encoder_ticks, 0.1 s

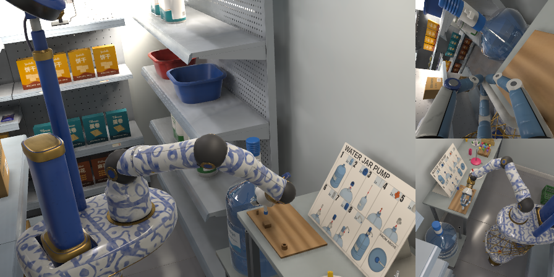R joints 68 68 40 91 19 57 53, 507 -118 86, 26 82 -50, -17 -47 -86, 5, tips 0 -11 145, 9 5 146, -9 5 146. Torso joints 577. Camera -461 -1278 1001, 51 76 -41, 80 -59 -9
2826,2821,2508,3087,2268,2701,2655,5,0,-11,145,9,5,146,-9,5,146,577

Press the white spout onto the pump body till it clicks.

2786,2804,2524,3079,2290,2687,2688,23,0,12,130,-20,-12,121,20,-11,121,577
